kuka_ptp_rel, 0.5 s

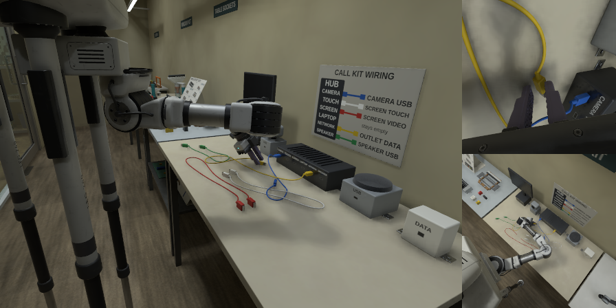R joints 24 89 -102 120 51 -90 157, 701 219 25, 54 -9 -84, 72 55 41, 18. Torso joints 609. Base. Camera 331 -758 425, 23 91 -34, 97 -24 2

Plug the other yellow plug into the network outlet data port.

PTP_REL {A1 -2.66, A2 0.06, A3 1.14, A4 -4.89, A5 5.40, A6 -1.70, A7 -4.64}
GRIP(17.6)
